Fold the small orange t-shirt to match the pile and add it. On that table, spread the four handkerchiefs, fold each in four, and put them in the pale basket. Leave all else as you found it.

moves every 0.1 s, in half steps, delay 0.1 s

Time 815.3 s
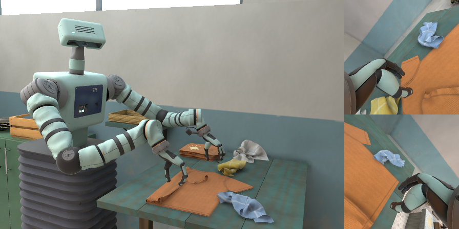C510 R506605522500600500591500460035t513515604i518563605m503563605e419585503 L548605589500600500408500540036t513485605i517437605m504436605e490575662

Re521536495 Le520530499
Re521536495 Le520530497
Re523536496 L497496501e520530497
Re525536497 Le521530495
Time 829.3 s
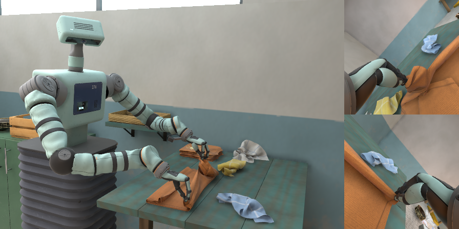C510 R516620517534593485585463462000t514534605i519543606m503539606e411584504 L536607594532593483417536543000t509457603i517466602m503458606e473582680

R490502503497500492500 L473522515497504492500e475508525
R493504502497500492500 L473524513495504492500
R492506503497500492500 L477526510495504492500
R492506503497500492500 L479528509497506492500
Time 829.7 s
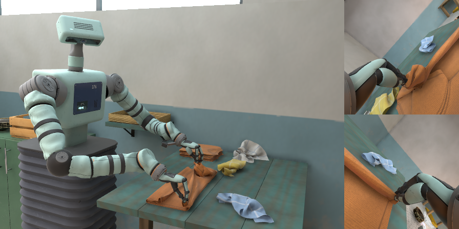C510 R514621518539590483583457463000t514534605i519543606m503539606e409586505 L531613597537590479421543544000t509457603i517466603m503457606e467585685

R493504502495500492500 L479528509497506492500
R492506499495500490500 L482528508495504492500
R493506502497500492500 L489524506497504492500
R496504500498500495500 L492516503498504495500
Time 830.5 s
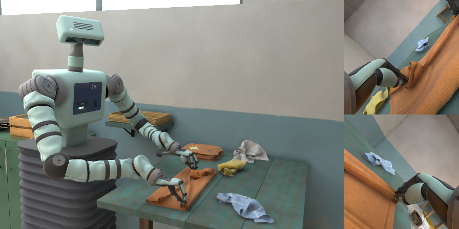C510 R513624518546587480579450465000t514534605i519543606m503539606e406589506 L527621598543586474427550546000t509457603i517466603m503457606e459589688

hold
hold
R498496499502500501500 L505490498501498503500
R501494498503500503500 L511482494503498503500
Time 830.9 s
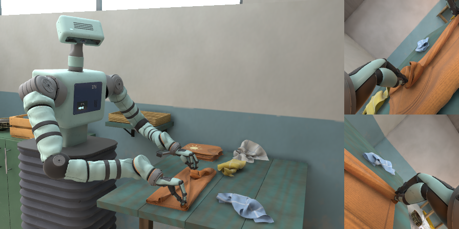C510 R513623518545587480579451465000t514534605i519543606m503539606e406588506 L528620598542587474426549545000t509457603i517466603m503457606e460589687

R506492496502500507500 L519476490504498506500
R508490495503502510500 L526472489505496508500
R511488494505502510500 L527472485505496508500e545476479
R510490495505500510500 L528472483505496508500
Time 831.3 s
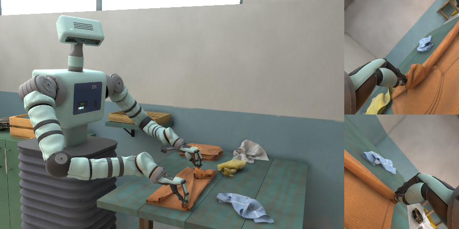C510 R515622517539590482582457463000t514534605i519543606m503539606e409586505 L533616595538590478422544545000t509457603i517466602m503457606e468585684

R508490495503500508500 L529476486506496511500
R508492495503500508500 L529478486506496511500
R510492495505500508500 L532478484505496508500
R510494495505500508500 L533480483505494510500
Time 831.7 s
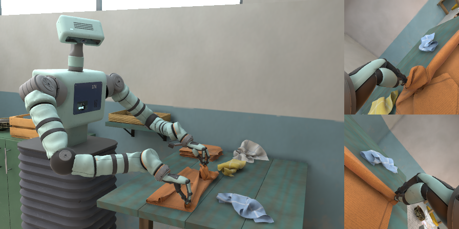C510 R518621516533593485585464462000t514534605i519543606m503539606e413584505 L540612592531594483418535544000t509457603i517466602m503457606e476581677

R508494495503500508500e521482495 L533484483506494511500
R511494494503500508500 L533484483506494511500i497519487
R511496494503500508500 L534484483505494510500
R510494495503500508500 L534486483505494508500
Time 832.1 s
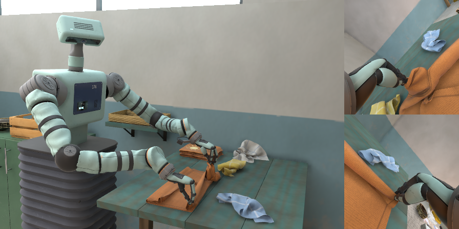C510 R520621515527596488587470461000t514534605i519543606m503539606e417580505 L548609588523597489413526541000t509457603i517467602m503457606e482577669

R508494497502500505500 L527490487504496506500
R506496496501500503500 L517492489502496505500
L508494495
hold
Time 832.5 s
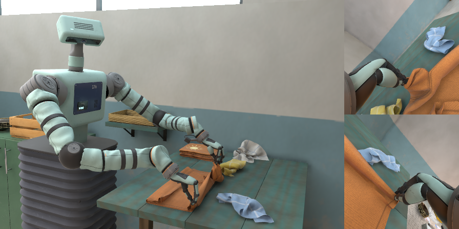C510 R522621514524596489588473461000t514535605i519543606m503539606e419579505 L553608586519598492410521539000t509457603i517467602m503457606e485574663

hold
R498496499499500502500
R498496499
hold
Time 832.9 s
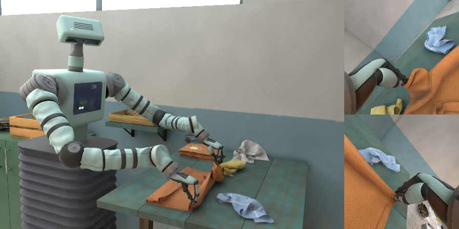C510 R522621514523597489588474461000t514536604i519545606m503538605e420578505 L553608586520598491411521539000t509457603i517467602m503457606e485574663

hold
Rt504536476i495470483
hold
hold
hold
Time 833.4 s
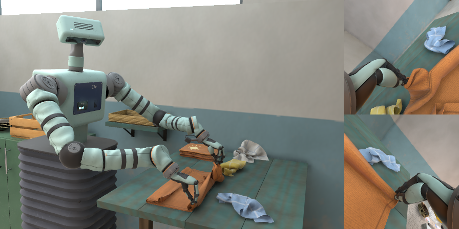C510 R522621514523597489588474461000t514536604i519545606m503538605e420578505 L553608586520598491411521539000t509457603i517467602m503457606e485574663

R495496502500500496500 L490498505499502497500
R490496505498500493500 L479498511497504492500
R485494505497500492500 L467502517496504488500
R483496506495500490500 L460506519492506486500
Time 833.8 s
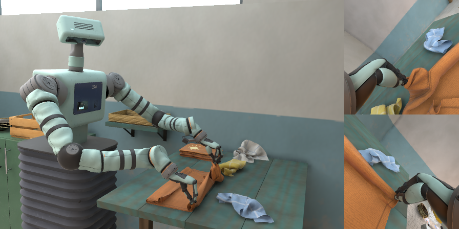C510 R520621515527595488587470461000t514536604i519545606m503538605e417580505 L549609588525596489413527541000t509457603i517467602m503457606e482577668

R482496508494500487500 L459510518492506486500e471518542
R482500508494500487500 L460514519493506484500
R484504507494500489500 L463520518492508486500
R484504507494500489500 L467526519492508486500
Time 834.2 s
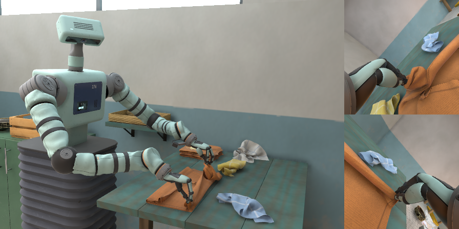C510 R517621517536592484584460463000t514536604i519545606m503538605e412584505 L541612592534592482419539543000t509457603i517467602m503457606e475581677

R483506504494500487500 L470530516492508486500
R485508505494500487500 L473532513492508486500
R488508504495500490500 L481528510494506489500
R492506503497500492500 L489520506497504492500
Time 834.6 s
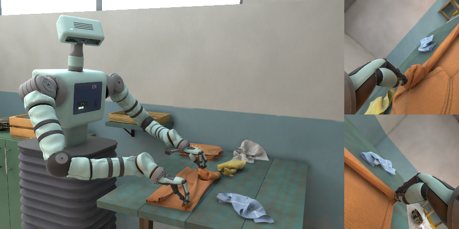C510 R515623518544588480580452464000t514536604i519545606m503538605e408587506 L536619595542587475425549545000t509457603i517467602m503457606e466587682

R495502502 L494510504
hold
R498498499
hold
Rt504536477 Lt509469479i497517488m502516491
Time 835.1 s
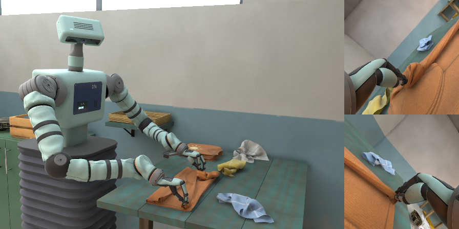C510 R514623518545587479579450465000t514536604i519545606m503538605e407588506 L535621595543587474426550546000t509457603i517467602m503457606e465587683

Rt502525486i497481491m501496496 Lt507480488i499507495m501508494
Rt499499498i499501498m500512500 Lt504507500i501487503m500490500
Rt498481500i499516499m500522500 Lt504524503i502472505m501481501
Rt498477500i499520499 Lt505526503i502472504m501483500
Rt498478500i499516499m500517500 Lt506536504i500471504m501489499
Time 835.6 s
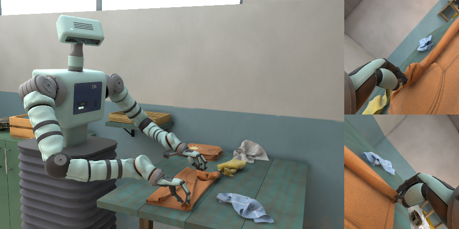C510 R514624518545587479579450465022t513523604i518558606m503556605e407588506 L535621595543587474426550546000t507461601i518457602m503441606e465587683

Rt500491500i500506499m500508500 Lt508536502i499468501
Rt500499500m500503500 Lt501511500i499491500
Ri500499500 Lt499498500i500501500
Lt499493501i501506501
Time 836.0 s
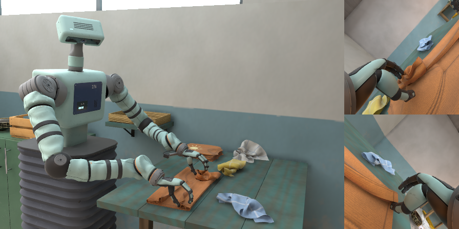C510 R514624518545587479579450465036t513515604i518564605m503563605e407588506 L535621595543587474426550546042t514489604i517433605m503437605e465587683

Lt499495500
hold
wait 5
R498496499 L498496499499500502500
R498496499502500501500 L498496499501500503500
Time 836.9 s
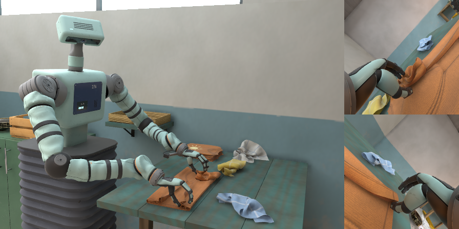C510 R514623518545587479579450465036t513515604i518564605m503563605e407588506 L535621595543587474426550546035t513484604i518437605m503437605e465587683

R498496499503500503500 L496496500503500503500
R497494501503500508500 L496498500504500506500
R495494502505500510500 L496498500506500511500
R493496502505500515500e511488489 L493496502509498516500
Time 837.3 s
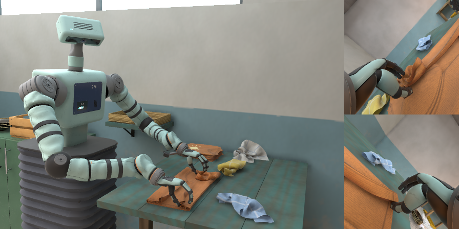C510 R514623518542589481581454464036t513515604i518564605m503563605e408587506 L535621595539589476424546547035t513484604i518437605m503437605e467585683

R487498506508500518500 L486498503512498520500
R480498507510500523500 L480502503515498523500e527478496
R475496510512500524500 L474500505516496525500e526478495
R474496511510500523500 L468498505514496525500
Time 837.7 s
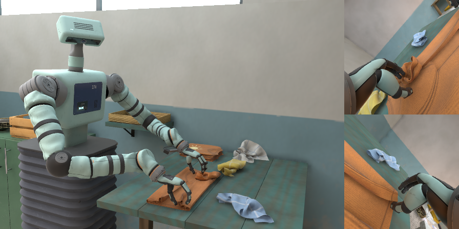C510 R511624519528595488587470461035t513515604i518564605m503563605e409585504 L531622596525596486417528549035t513484604i518437605m503437605e472581682

R472492513508500523500 L460496508513496522500
R469486514509500521500 L456492509512494520500
R470482512510500519500 L460490508510492519500
R475476510508500518500 L469486507509494516500
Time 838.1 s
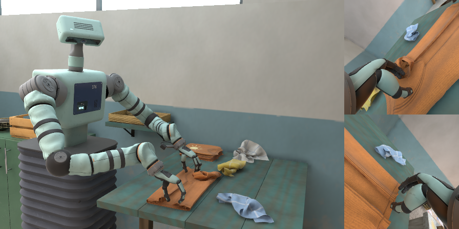C510 R504622522512599495591487460035t513515604i518564605m503563605e409585503 L522622598509599495412510547035t513484604i518437605m503437605e473581682

R483468506506500513500 L483476504505494510500
R489460502503500508500 L497464503502494505500
R490452498502500505500e513484490 L505450504503494503500
R491446496502500505500 L507440505503496503500
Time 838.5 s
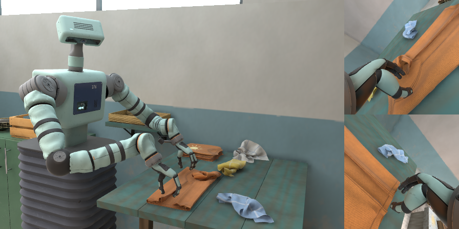C510 R500615524503600499591497459035t513515604i518564605m503563605e410583502 L520616599502600499410502543035t513484604i518437605m503437605e476579681

R493448495502500505500 L505444504501496503500
R495460496 L503456503
R497478497 L503476503
hold
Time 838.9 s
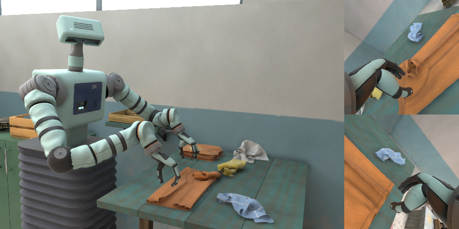C510 R499606523501600500591499460035t513515604i518564605m503563605e412581501 L521606600501600500409501541035t513484604i518437605m503437605e478576681

L498496499
L498496499
R497496501
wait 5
L502498494500492500500t500505500i500495500m500495500
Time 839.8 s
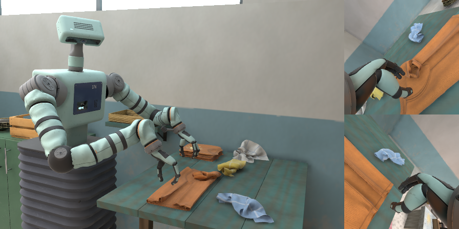C510 R499605523500600500591500460035t513515604i518564605m503563605e412581501 L521605600501600500409501541035t513484604i518437605m503437605e479576680

L509498488500486500500t500511500i500489500m500489500
L514500482500480500500t500516500i500485500m500485500
L518504477500474500500t500515500i500485500m500485500
L518506477500472500500t500510500e510508452
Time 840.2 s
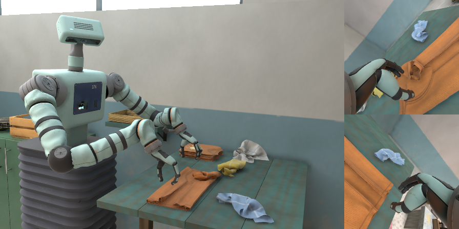C510 R499605523500600500591500460035t513515604i518564605m503563605e412581501 L524606597500600500404500529061t513497604i518424606m503424605e480578673

L517508479500472500500
L516510481501470498500
L514514482501470498500
L513516484500472500500
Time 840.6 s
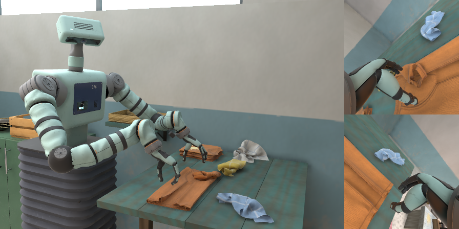C510 R499605523500600500591500460035t513515604i518564605m503563605e412581501 L528609592500600500400500506075t513504604i518417605m503417605e481580662

L512518485500474500500
L512524485501478498500
L512530485501482498500
L508532490499486497500
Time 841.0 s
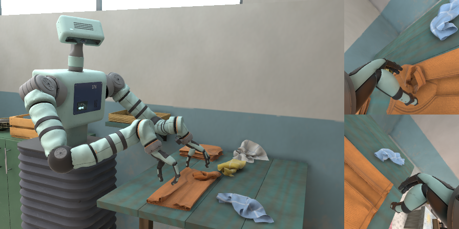C510 R499605523500600500591500460035t513515604i518564605m503563605e412581501 L532615589500600500401500488075t513504604i518417605m503417605e480582654

L504530495498488499500
L500524500
L497520501
L499518502501500498500e504496501
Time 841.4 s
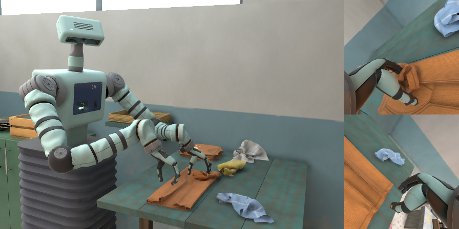C510 R499605523500600500591500460035t513515604i518564605m503563605e412581501 L533621588500600500402500481075t513504604i518417605m503417605e478583652

L500516500
L497510501
L497504501
hold
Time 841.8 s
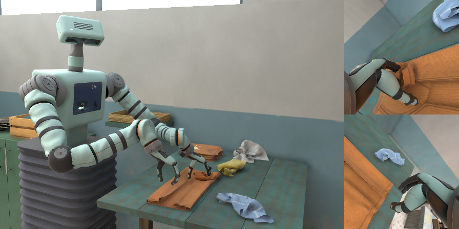C510 R499605523500600500591500460035t513515604i518564605m503563605e412581501 L533625588501600500402501481075t513504604i518417605m503417605e479583652

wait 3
Lt500498500i500501500m500502500
Lt500495500i500505500m500505500
Lt500495500m500505500
Lt500495500i500504500m500505500
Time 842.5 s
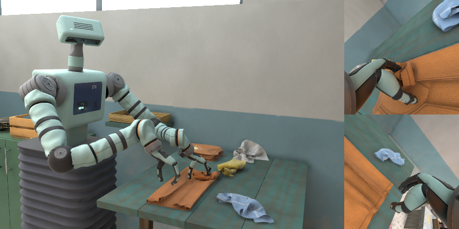C510 R499605523500600500591500460035t513515604i518564605m503563605e412581501 L533625588501600500402501481067t513500605i518421605m503421605e479583652

Lt500495500i500504500m500505500
Lt500495500i500505500m500505500
Lt500495500m500505500
Lt500495500i500505500m500505500
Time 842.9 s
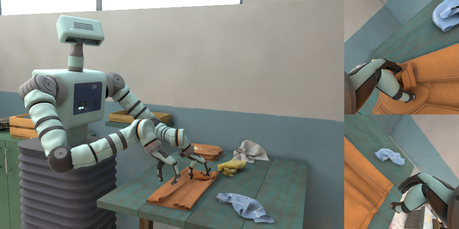C510 R499605523500600500591500460035t513515604i518564605m503563605e412581501 L533625588501600500402501481056t513494604i518426605m503427605e479583652

Lt500496500i500505500m500505500
Lt500496500i500505500m500505500
Lt500496500i500505500m500505500
Lt500496500i500505500m500505500
